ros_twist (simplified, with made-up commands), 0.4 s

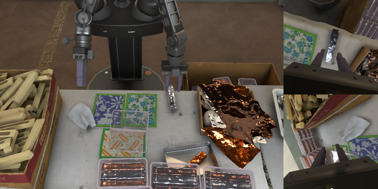R 605 -129 211, 71 -4 -71, -70 5 -71, 35. L 504 262 76, 17 1 -99, -6 100 0, 43. Camera 1421 125 1063, -66 -1 -75, -1 100 0

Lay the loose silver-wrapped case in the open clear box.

right_twist: {linear: {x: 0.000, y: 0.000, z: 0.000}, angular: {x: 0.00, y: 0.00, z: 0.00}}
right_gripper: {position: 0.035}
left_twist: {linear: {x: 0.000, y: 0.001, z: -0.015}, angular: {x: 0.00, y: 0.00, z: 0.01}}
left_gripper: {position: 0.043}
